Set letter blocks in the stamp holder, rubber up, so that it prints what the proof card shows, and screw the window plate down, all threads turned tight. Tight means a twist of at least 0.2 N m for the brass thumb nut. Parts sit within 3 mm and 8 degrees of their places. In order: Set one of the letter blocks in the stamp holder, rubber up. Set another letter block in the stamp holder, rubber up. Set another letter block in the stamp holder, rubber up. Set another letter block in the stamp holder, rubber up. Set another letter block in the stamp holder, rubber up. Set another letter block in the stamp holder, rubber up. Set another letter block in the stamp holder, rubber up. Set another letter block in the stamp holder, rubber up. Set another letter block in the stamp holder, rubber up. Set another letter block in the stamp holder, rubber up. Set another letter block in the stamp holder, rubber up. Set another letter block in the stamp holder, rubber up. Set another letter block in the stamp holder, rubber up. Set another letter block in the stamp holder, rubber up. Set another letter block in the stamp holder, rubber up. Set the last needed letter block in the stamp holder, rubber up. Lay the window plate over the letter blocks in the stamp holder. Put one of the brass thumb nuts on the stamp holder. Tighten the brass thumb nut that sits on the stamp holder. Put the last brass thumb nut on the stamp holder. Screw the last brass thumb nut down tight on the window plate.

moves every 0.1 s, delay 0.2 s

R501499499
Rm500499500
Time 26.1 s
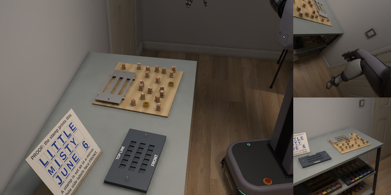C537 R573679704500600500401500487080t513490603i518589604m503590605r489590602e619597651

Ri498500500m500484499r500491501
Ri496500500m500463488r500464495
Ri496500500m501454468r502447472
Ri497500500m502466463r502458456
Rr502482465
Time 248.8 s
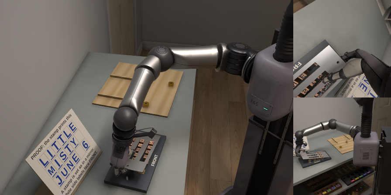C537 R486711444506586551466550420052t525492604i521553604m505562602r492536547e516650510

R501508497
R500510496
R500511496e500510494
R500510496
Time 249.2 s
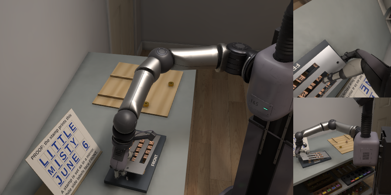C537 R486713444506586551466550420052t525492604i521553604m505562602r492536547e516651509

R501507497
hold
hold
hold
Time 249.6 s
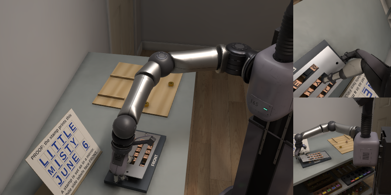C537 R485717442506586551466550420052t525493604i521553604m505562602r492536547e516653507

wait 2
R501501499
R501503498
R501506498
R501508497
R500509495
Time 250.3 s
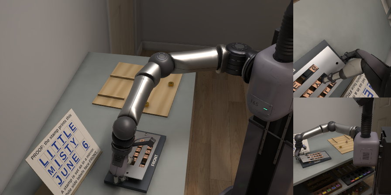C537 R485718442506586551466550420052t525492604i521553604m505562602r492536547e517654507

R499507493
R499504492
R499501492
R500499494
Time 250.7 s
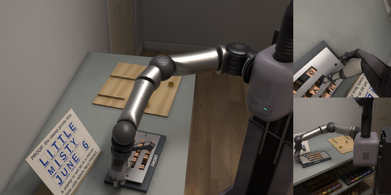C537 R484721440506586551466550420052t525493604i521553604m505562602r492536547e517656503

hold
Rm499499501
Rm499499502
Rm498498502
hold
